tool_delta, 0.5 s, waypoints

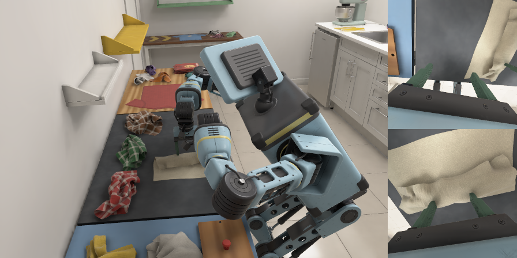R -59 751 1214, 0 100 2, -100 0 -4, 80. L 26 679 978, -2 98 17, -7 -17 98, 91. Base. Camera 1600, -2 46 89, 100 4 0

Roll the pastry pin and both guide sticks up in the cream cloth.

R497501501500500500500 L500500500 B500500500
